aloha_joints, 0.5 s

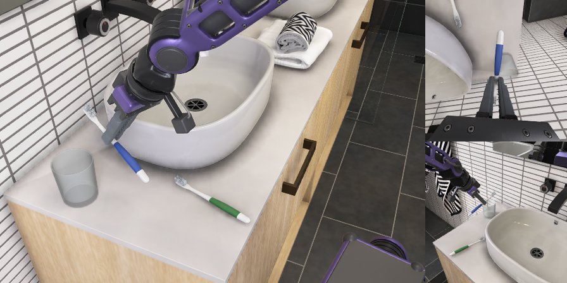R joints -20 36 -3 95 -18 17 40, 658 184 143, 56 7 -83, 7 99 13, 8. Torso joints 58. Camera 177 585 602, 44 -65 -62, -83 -56 0
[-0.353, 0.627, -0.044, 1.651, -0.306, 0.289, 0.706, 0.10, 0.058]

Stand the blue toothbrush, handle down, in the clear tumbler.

[-0.486, 0.678, -0.235, 1.599, -0.366, -0.061, 0.721, 0.00, 0.058]
